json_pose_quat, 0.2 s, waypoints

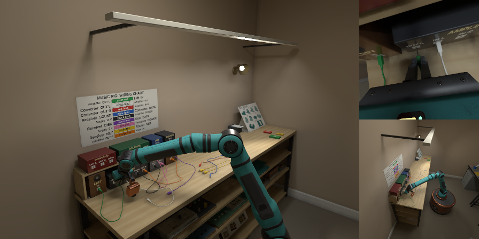R 903 329 50, 54 -9 -84, -17 -99 0, 10. Camera -100 1122 733, 55 -80 -24, -82 -57 -1
{"arm": {"position": [0.903, 0.329, 0.050], "rotation": [0.024, 0.955, -0.080, 0.285], "gripper": 0.010}}

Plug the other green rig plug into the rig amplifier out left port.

{"arm": {"position": [0.905, 0.328, 0.050], "rotation": [0.024, 0.955, -0.081, 0.285], "gripper": 0.000}}
